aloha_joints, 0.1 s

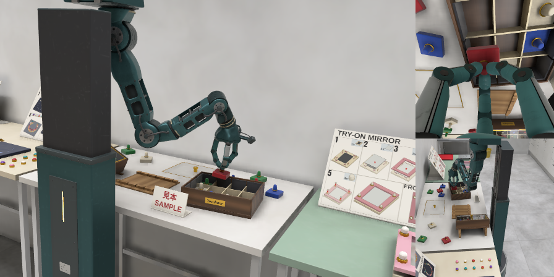R joints 67 13 113 25 -97 153, 273 -326 121, -2 11 -99, -88 48 7, 7, tips 0 -13 152, 10 6 152, -9 5 152. Torso joints 770. Base. Camera -971 -890 538, 87 44 -23, 46 -88 6
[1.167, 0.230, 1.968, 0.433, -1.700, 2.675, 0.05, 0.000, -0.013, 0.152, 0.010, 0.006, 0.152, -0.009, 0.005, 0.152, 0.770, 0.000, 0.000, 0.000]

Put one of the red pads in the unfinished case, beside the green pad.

[1.159, 0.216, 1.959, 0.422, -1.668, 2.663, 0.00, 0.000, 0.002, 0.144, -0.009, -0.005, 0.139, 0.010, -0.005, 0.139, 0.770, 0.000, 0.000, 0.000]
